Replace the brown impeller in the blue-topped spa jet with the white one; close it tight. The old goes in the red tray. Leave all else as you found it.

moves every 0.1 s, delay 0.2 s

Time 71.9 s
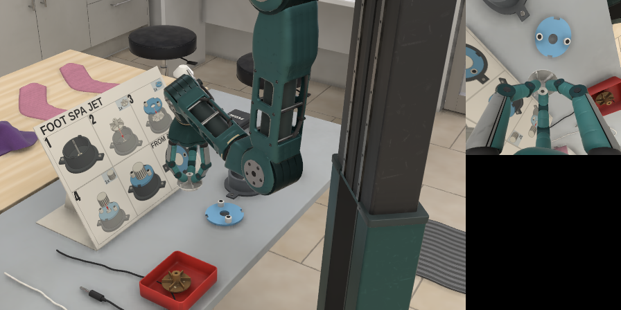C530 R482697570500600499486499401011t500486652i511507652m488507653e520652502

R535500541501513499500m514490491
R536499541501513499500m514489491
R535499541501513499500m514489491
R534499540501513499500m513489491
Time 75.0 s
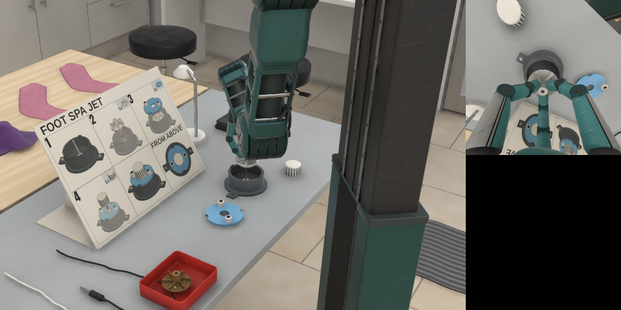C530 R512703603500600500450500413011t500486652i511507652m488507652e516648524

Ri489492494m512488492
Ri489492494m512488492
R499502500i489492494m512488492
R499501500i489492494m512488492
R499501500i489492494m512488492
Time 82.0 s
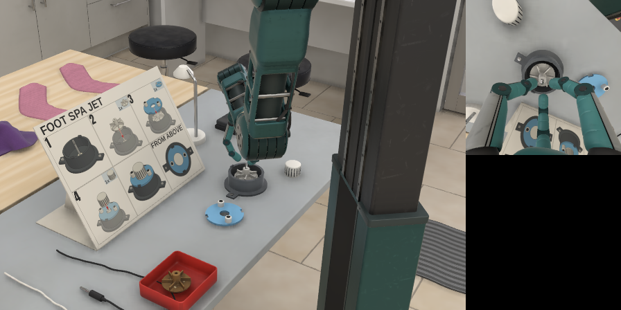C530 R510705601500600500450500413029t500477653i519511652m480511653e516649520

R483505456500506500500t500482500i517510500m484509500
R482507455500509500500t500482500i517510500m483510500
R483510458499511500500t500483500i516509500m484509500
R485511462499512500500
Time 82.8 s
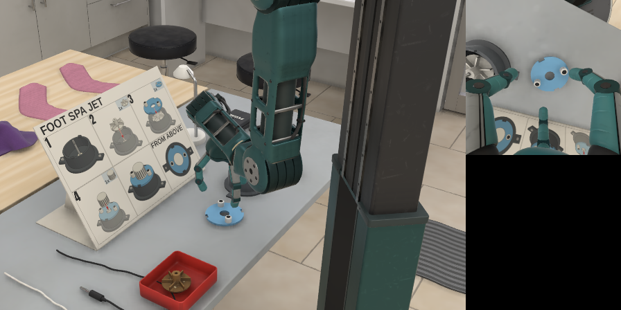C530 R498711570501600500432501427098t500443653i550529653m450529653e521652500

hold
hold
hold
hold
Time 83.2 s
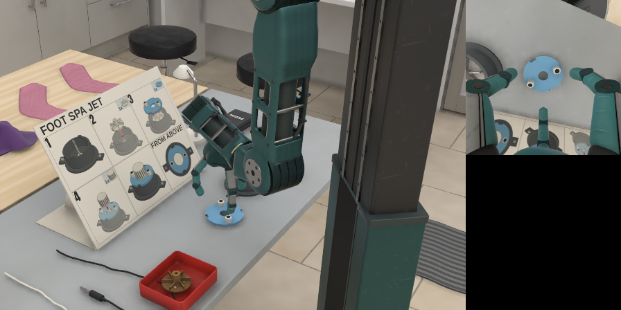C530 R498711568501600500431500428099t500442653i550529653m450529653e521652500

hold
R501510500
R501520499
R501523499
R501521500
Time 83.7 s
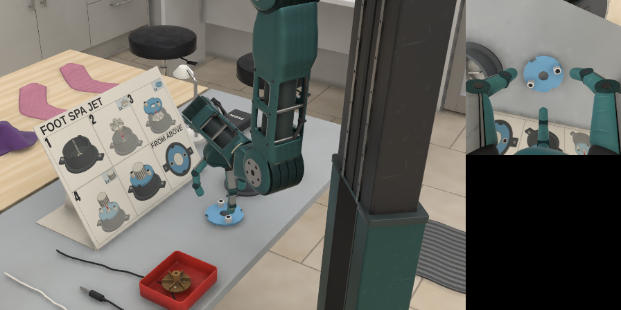C530 R498714568501600499431500428099t500442653i550529653m450529653e521652500

R500518500
R500515500
R500508500
hold
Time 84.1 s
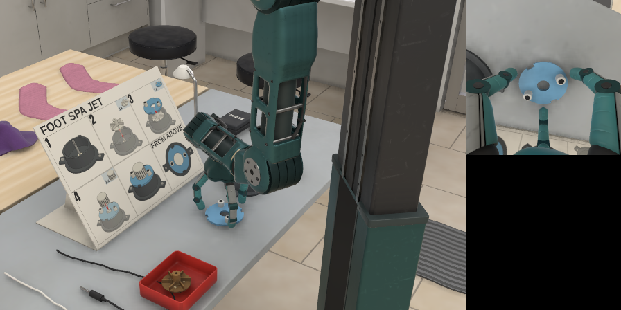C530 R498723568501600499431500428099t500442653i550529653m450529653e520652501

R500503499500500500500
Rm499501500
hold
hold
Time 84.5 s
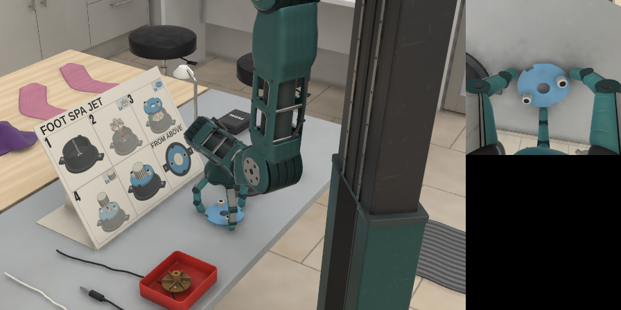C530 R498724568500600500431499428099t500442653i550529652m450529652e520652501

hold
Rt500504500i496497500m504497500
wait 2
Rt500504499i495497500m505497500
hold
Rt500504500
Rt500505500i495497500m505497500
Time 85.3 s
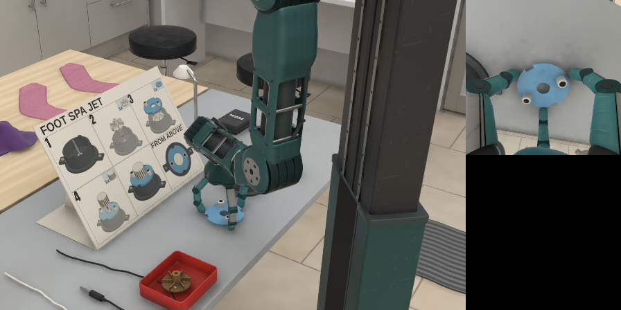C530 R498724568500600500431500428094t500446652i549528652m452528652e520652501

Rm505497501
Rt500505500
Rt500499500i495497500m501500500
Rt500502500m504498500
Rt500506499i491495500m509495499
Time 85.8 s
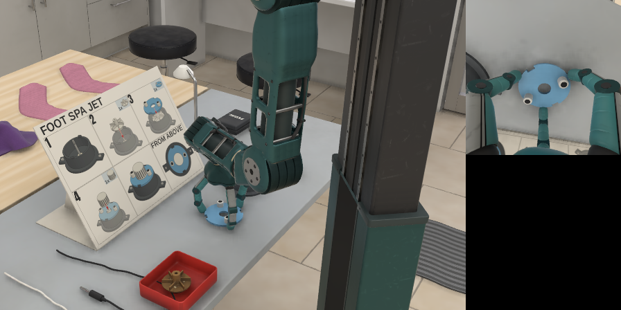C530 R498724568499600500431499428089t500450652i547527652m454527652e520652501

Rm509495500
hold
Rt500506500
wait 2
R500494499
R500485499
R500477500
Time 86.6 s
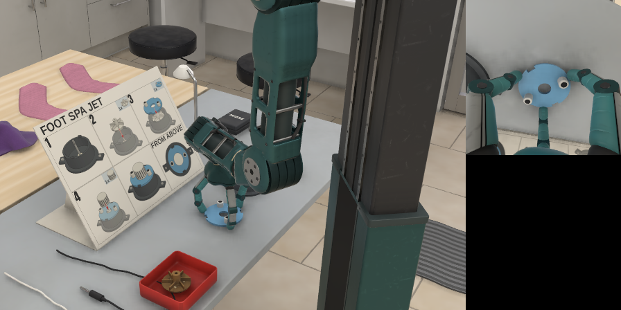C530 R498724568500600500431500428086t500451652i546526652m454526652e521652501

R501475500
R501474501500501500500
R502473504500503500500
R504476513500508500500
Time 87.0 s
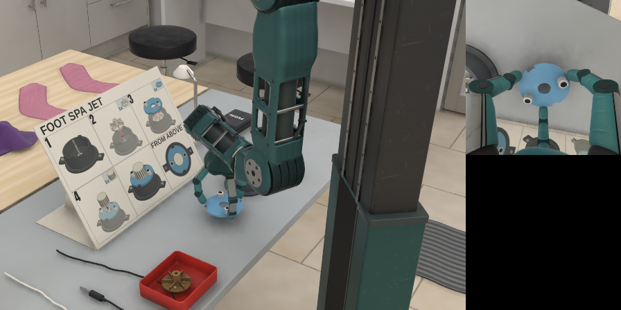C530 R498714568500600500431500428086t500451653i546526652m455526652e521652500

R507481521500513500500
R510488525500516499500
R511494526500518499500
R510497527500518500500
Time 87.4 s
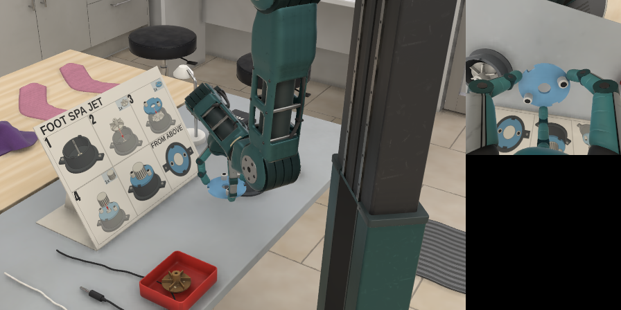C530 R501705574500600500421500439086t500451653i546526652m455526652e518651507

R510497527500518500500
R510497526500518500500
R510497526500518500500
R510497527500518499500
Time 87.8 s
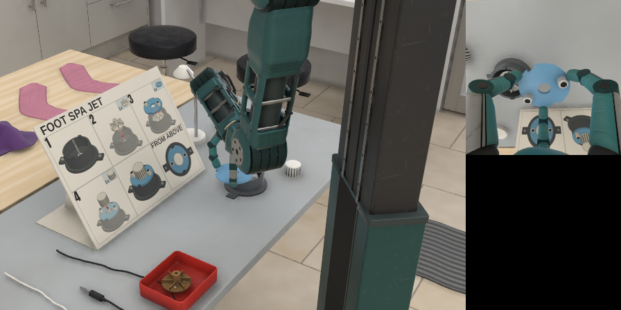C530 R505703586500600500407500462086t500451653i546526652m455526652e513649520

R510497527500518499500
R510499527500517500500
R510501525500516500500
R507508517500512500500
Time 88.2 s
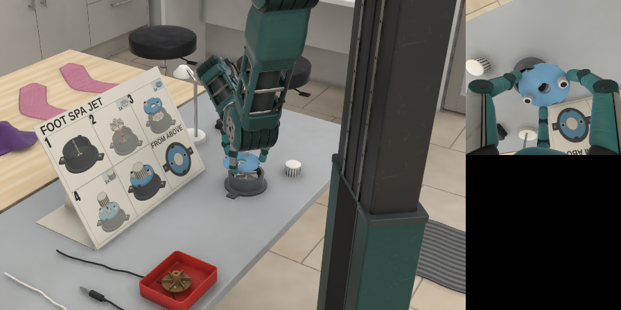C530 R509702597500600500401500488086t500451653i546526652m455526652e511644534

R503516508500506500500
R501518502
R500515499
R500509499
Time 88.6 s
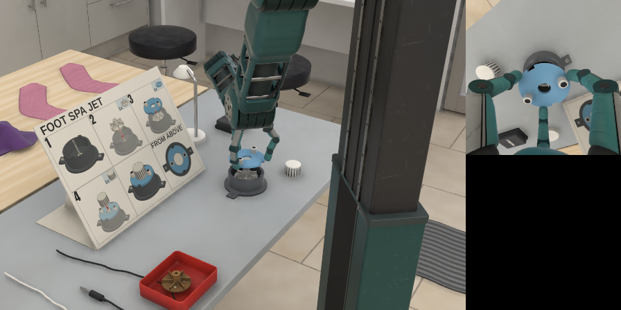C530 R512707604500600499400500503086t500451653i546526652m455526652e511640541

hold
Rm508494499
Rm508494499
Rm508494499
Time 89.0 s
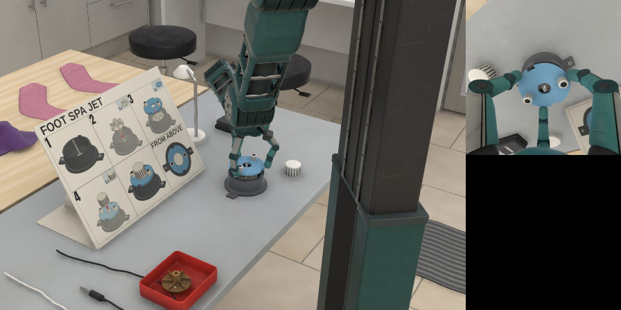C530 R512710604500600500400500503086t500451653i546526652m455526652e511640541

Rm507494499
Rm507494499
R500500500m507494499
Rm507494499
Rm507494499
R500500500m507494499
R500503500501501500500m507494499
R499505500502501501500m507494499
R499507499m507494499
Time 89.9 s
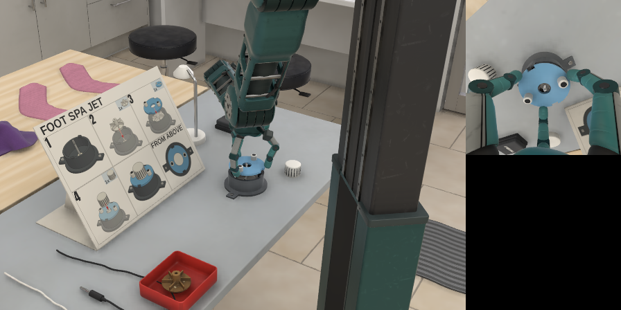C530 R512711604500600500400500503086t500451653i546526652m455526652e511640541

R500507499m507494499
R500506500m507494499
R500505500m507494499
R500504500m507494499
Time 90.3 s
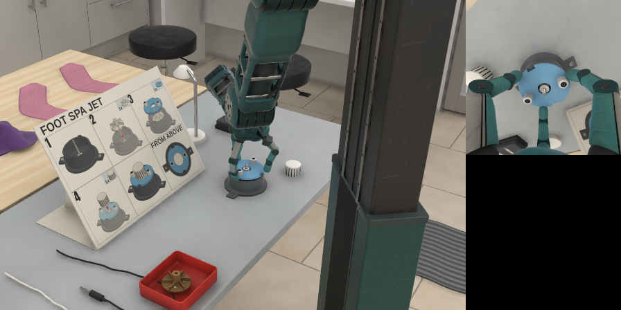C530 R512714604499600501400499503086t500451653i546526652m455526652e511640541

Rm507494499
Rm507494499
Rm507494499
Ri493496500m507493500
Rm507493500
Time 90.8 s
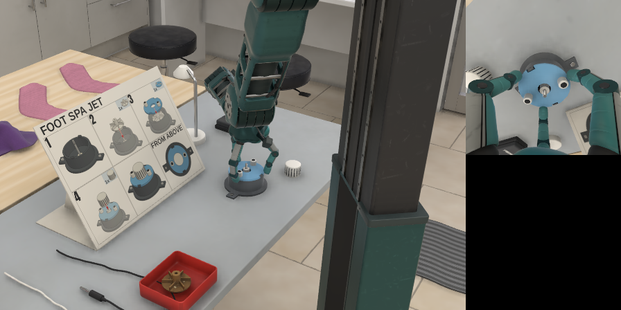C530 R512714604499600501400499503088t500450653i547527652m454527652e511640542

Rm507493500
Rm507493499
Rt500505500i495497500m506495500
Rt500502500i498499500m502498500
Rt500499500i501500500m499500500
Rt500499500i501501500m499501500
Rt500498500i502501500m498501500
Rt500497500i502501500m498501500
Rt500493500i505503500m495503500
Rt500489500i508504500m492504500
Ri505503500m494503500
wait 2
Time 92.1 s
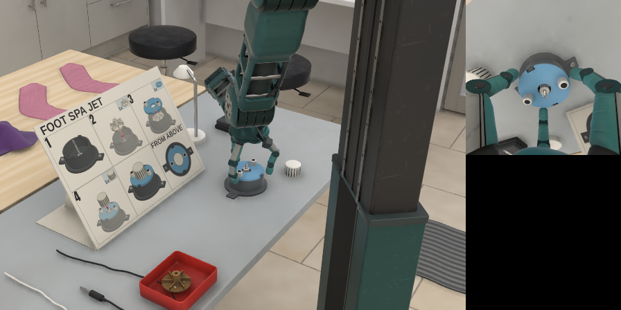C530 R512715604499600501400499503104t500441653i553530652m448530653e511640541

hold
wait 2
R500491500t500508500i495497500m505497500
R500481500t500514500i490494500m510494500
R500474500500496500500i489494500m510494500
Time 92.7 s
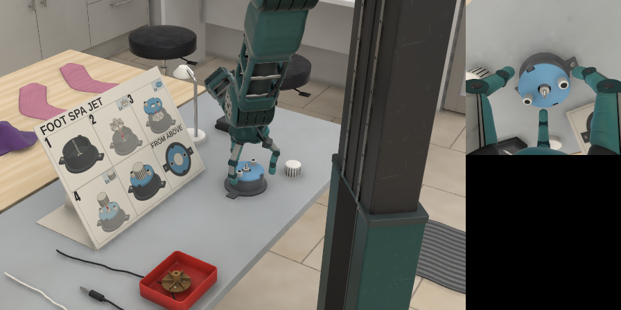C530 R512713604499600501400499503106t500439653i553531652m447531653e511640541

R500473500499492500500i489494500m510494500
R500481502499488500500i490494500m510494500
R500491503500484499500t500503500i490494500m510494500
R499497503500482499500t500509500i490494500m510494500
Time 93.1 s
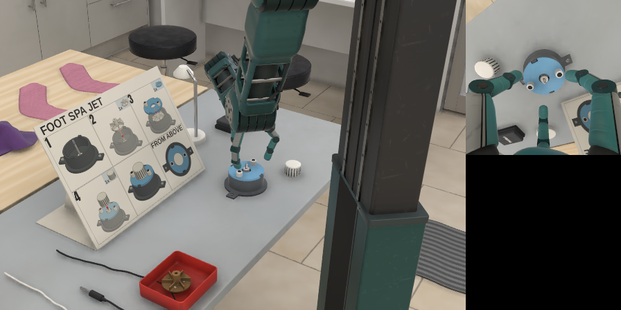C530 R512703604499600501400499493079t500451653i541523652m459524653e511642539

R499499503500482500500t500512500i496498500m504497500
R500499503500483500500t500511500i496498500m505497500
R500499503500483500500t500506500
R500499503500483500500t500502499i495497499m505497499
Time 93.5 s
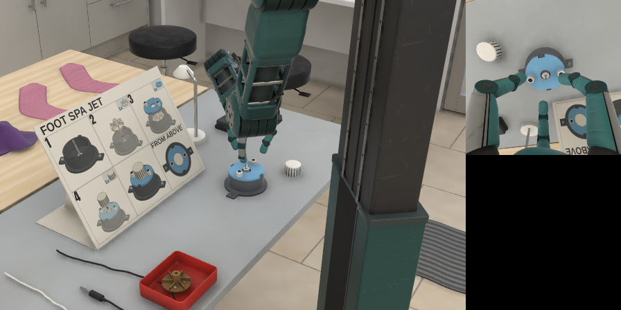C530 R511702605499600500406500467059t500462653i533519652m467519653e512643536

R500499503501483500500i499499500m501499500
R500500503501482500500
R500500503500482500500
R500499504500483500500
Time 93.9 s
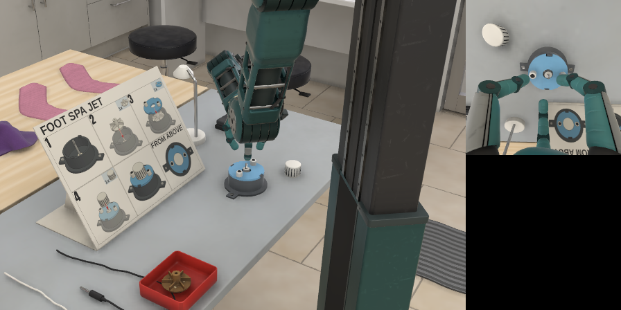C530 R511702607499600500418500443053t500464652i530517652m470517652e513645532

R499499504500483500500t500500501
R500499503500483500500
R500499503501483500500
R500500502501485500500
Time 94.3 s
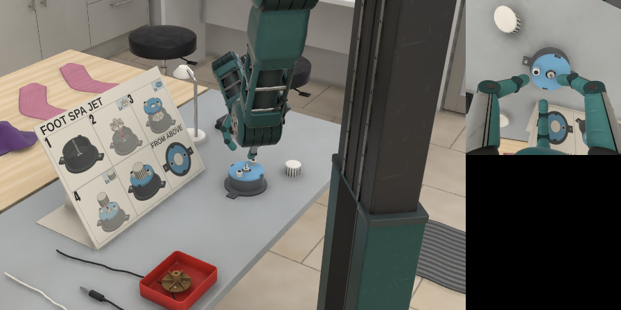C530 R511701608500600500435500424054t500464653i530517652m470517653e514646531

R499500502500487500500
R499499501500492500500
hold
hold
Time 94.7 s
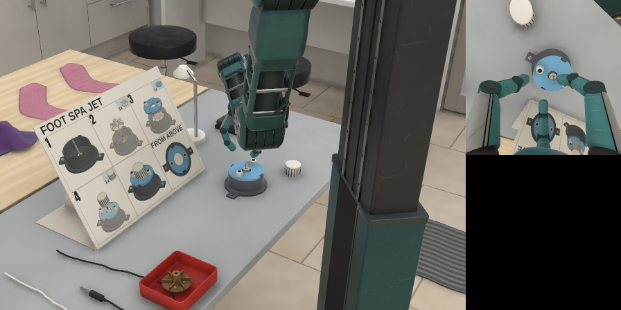C530 R511701609500600500450500413054t500464653i530517652m470517653e515646529

hold
B496500500
B484500500
B468500500
B455500500
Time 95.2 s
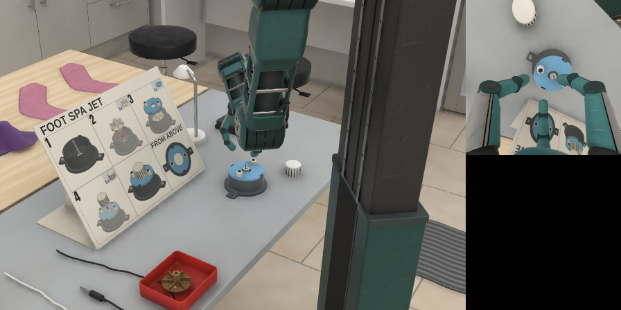C530 R512701609500600500451500413054t500464653i530517652m470517653e518646529

R507500501 B448500500
B448500500
B455500500
B467500500
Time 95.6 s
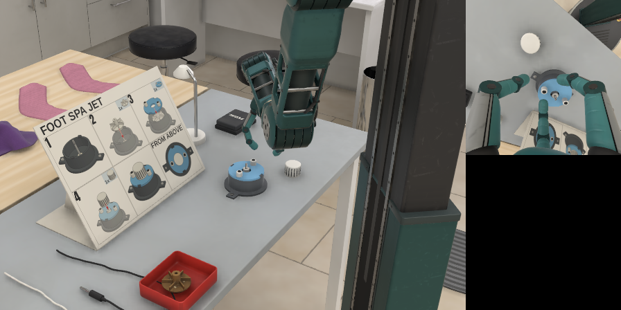C530 R532701612500600500450500413054t500464653i530517652m470517653e539646533

B483500501
hold
hold
hold
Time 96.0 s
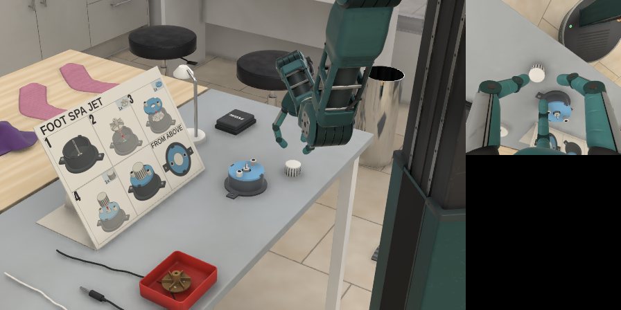C530 R544701614499600500451500413054t500464653i530517652m470517653e548646534

hold
hold
R499505506
R495511511
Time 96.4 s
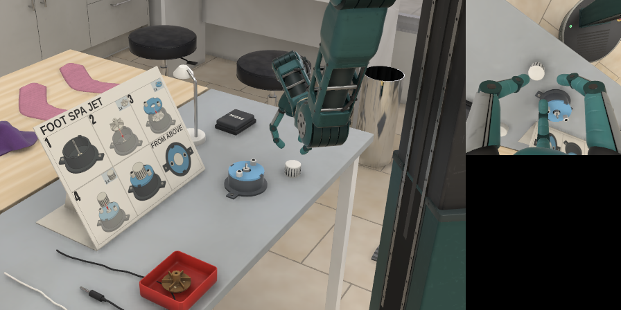C530 R543701614500600500451500413054t500464653i530517652m470517653e547646534

R494515511
R496516508
R498515504
R500514501
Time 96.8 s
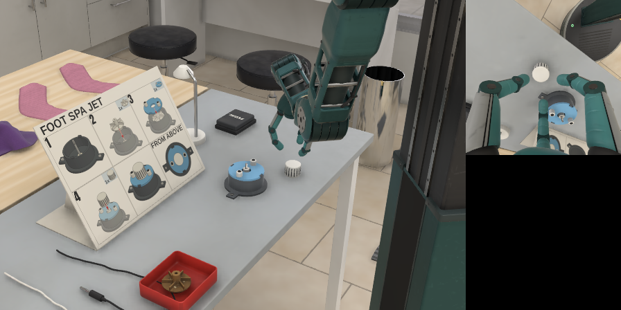C530 R541707618500600500451500413054t500464653i530518652m470517653e546645538

R500514499
R500514499
R500514500
R500514500
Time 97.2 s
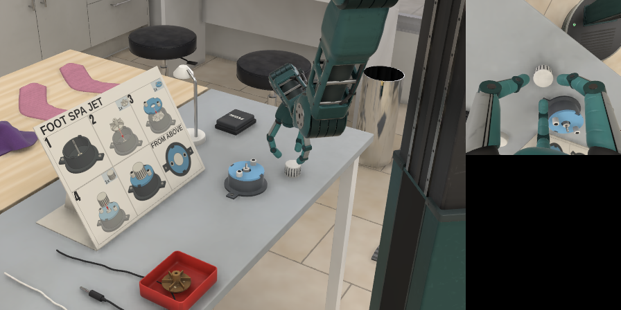C530 R541713618500600500451500413054t500464653i530518652m470517653e546644539

R500513500
R500512500
R500507500
hold
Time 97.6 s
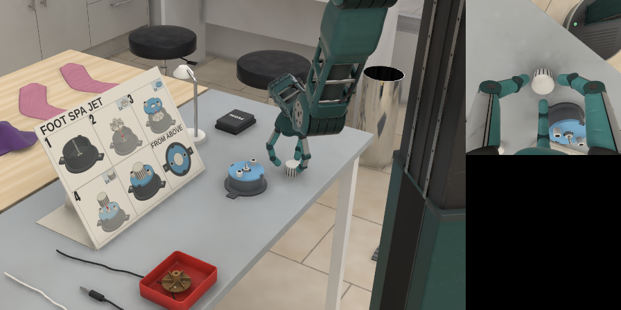C530 R541719618500600500451500413054t500464653i530518652m470517653e546643541

hold
hold
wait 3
R500493500
R500485500
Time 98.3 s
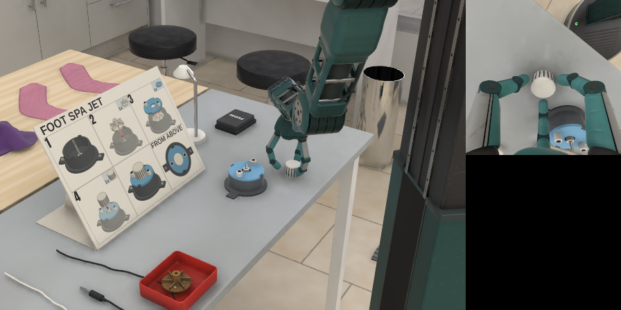C530 R541720618500600500451500413054t500464653i530518652m470517653e545643541

R500479499
R501475499
R501473500
R501474500
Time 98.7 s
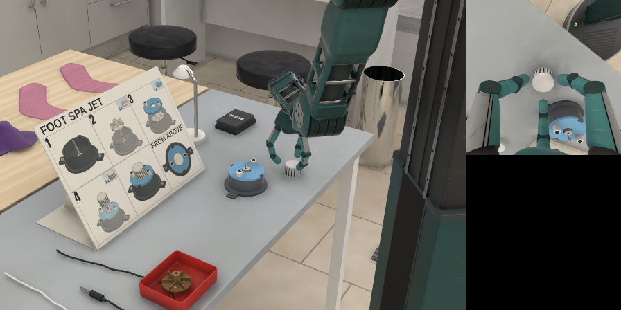C530 R541713618500600501451500413054t500464653i530518652m470517653e546644539

R500479500
R500484500
R500491500
hold
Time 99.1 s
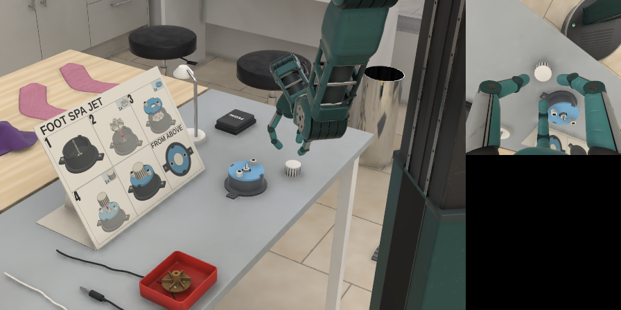C530 R541703618500600500451500413054t500464653i530518652m470517653e546645538

hold
hold
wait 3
R500508500
R501518500
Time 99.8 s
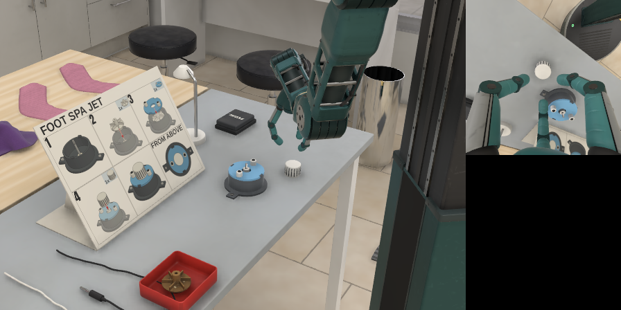C530 R541701618500600500451500413054t500464653i530518652m470517653e546645538

R503526500
R503528501
R502526500
R501522500
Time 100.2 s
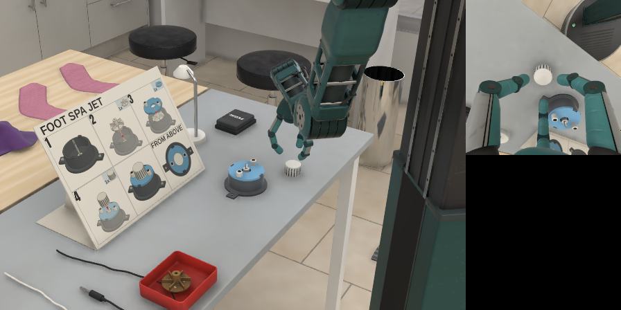C530 R542711619500600500451500413054t500464653i530518652m470517653e546644539

R501517500
R500513500
R500507499
hold
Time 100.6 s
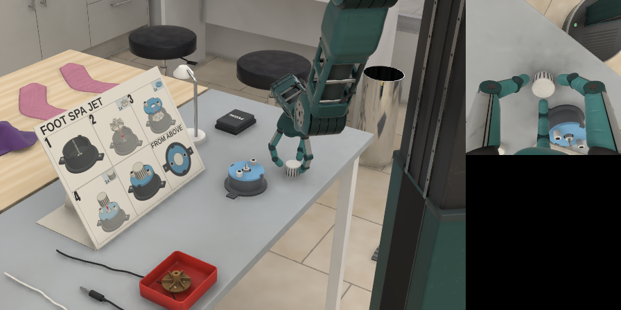C530 R543719619500600500451500413054t500464653i530518652m470517653e546643541

hold
R500500500
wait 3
Rt500506500i496498500m504497500
hold
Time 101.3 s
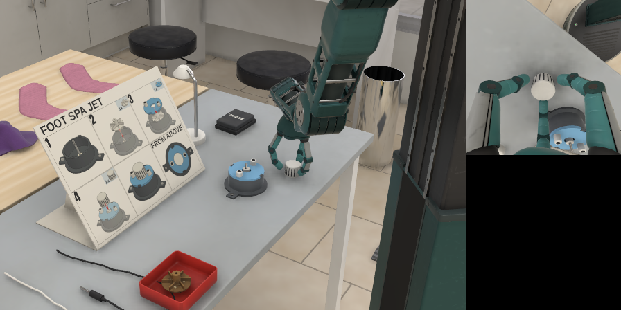C530 R543720619500600500451500413054t500464653i530518652m470517653e546644541

Rt500506500i496498500
Rt500506500i496498500m504497500
Rt500506500i496498500m504497500
Rt500506500i496498500m504497500
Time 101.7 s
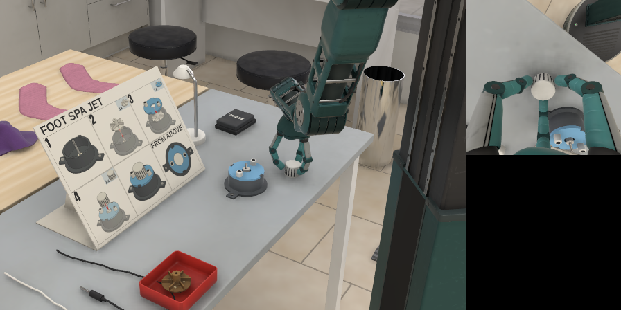C530 R543720618500600500451500413043t500471653i526515652m474515653e546644541

Rt500501499i496498500m500500499
Rt500504498i496498498m505497498
Rt500509496i491495496m510494496
Ri491495496m512493496
R500495500t500509497m511494496
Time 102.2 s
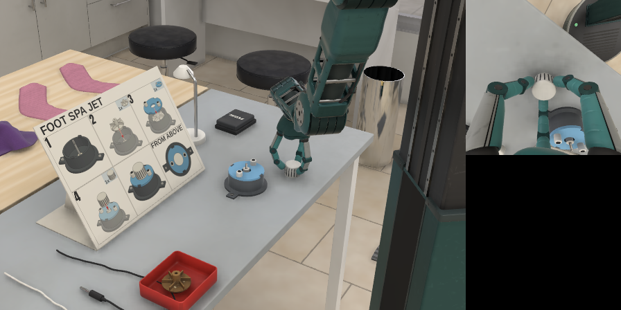C530 R543720618500600500451500413038t500474653i524514652m475514652e546644541

R500485500
R500475500
R499469500i491495496
R494468497500497500500
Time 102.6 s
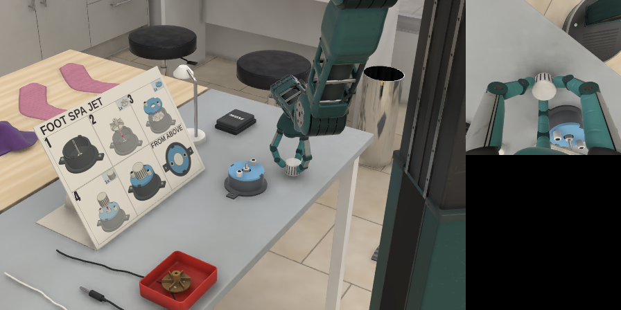C530 R543716619500600500451500413037t500475652i524514652m476514652e546644539

R485469492499492500500t500510497i489494496m512493496
R475476488499487500500t500511496i488493495m513492494
R467487484500483500500t500512496i487492495m514492494
R464495482500481500500
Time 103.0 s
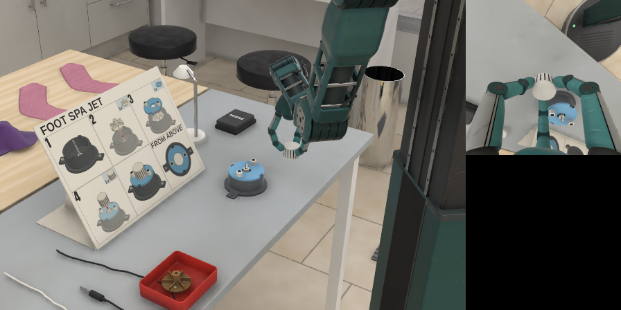C530 R538702616500600500458500409037t500475653i524514652m476514652e546646535

R464497482499481500500
R464497483499481500500t500510496i488493495m513492495
R463497482500481501500t500508497i491495496m510494496
R469501485500484501500
